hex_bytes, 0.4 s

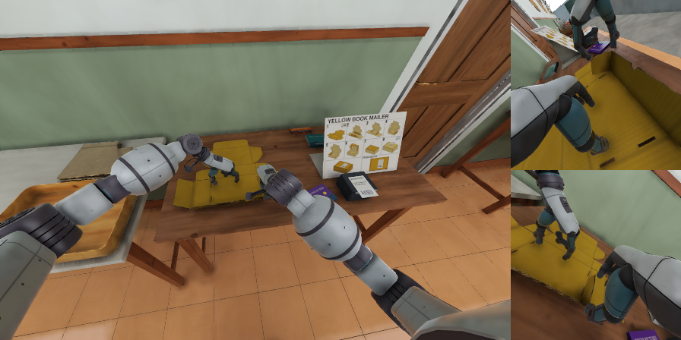R 36 585 442, -2 98 17, -14 -17 97, 44, tips 21 14 149, 21 102 151, 8 54 93. L -144 643 523, 0 100 0, -99 0 -15, 54, tips 21 -7 153, 21 -108 154, 9 -54 93. Base. Head -9 47. Camera 1459, 0 73 68, 100 0 0

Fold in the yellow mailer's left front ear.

8AC90C6D685F8584778E08127BB8138018268068008008008D988E43E8187F66D6B727FD77381C80787C81A8008007D8800800800800800
